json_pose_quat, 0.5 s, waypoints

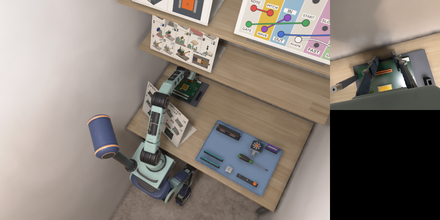R 748 109 34, 42 0 -91, 0 -100 0, 50. Base. Camera -118 -563 1800, 26 37 -89, 52 -83 -19
{"arm": {"position": [0.748, 0.109, 0.034], "rotation": [0.001, -0.977, 0.002, -0.214], "gripper": 0.050}, "base": [0.000, 0.000, 0.000]}

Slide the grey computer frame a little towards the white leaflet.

{"arm": {"position": [0.715, 0.111, 0.027], "rotation": [0.000, -0.981, 0.004, -0.194]}}
